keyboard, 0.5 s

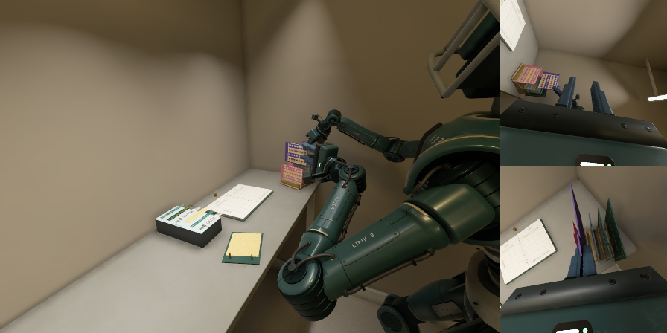R 275 288 1139, -46 75 48, 76 6 64, 2. L 175 200 734, -37 -13 92, 7 -99 -12, 30. Base. Camera 510, -2 31 95, 100 5 0

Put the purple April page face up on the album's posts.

R> a25 r68 s40 k12 q7 j6 x2 L> d2 f9 w17
